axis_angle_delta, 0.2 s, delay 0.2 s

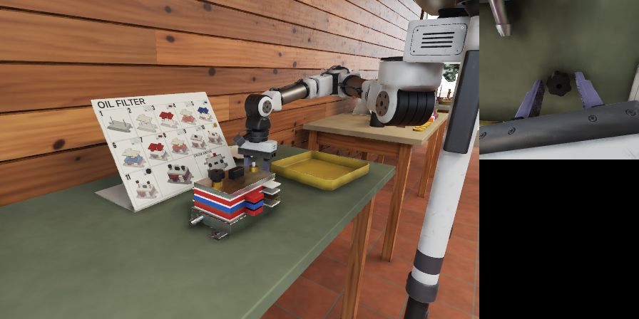R 603 93 20, 0 0 -100, 99 15 0, 51. Base. Camera 96 832 346, 59 -76 -29, -79 -62 2

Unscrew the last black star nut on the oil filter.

position: 0.3 1.6 5.8; rotation: 0.01 -0.01 -1.00 6.8
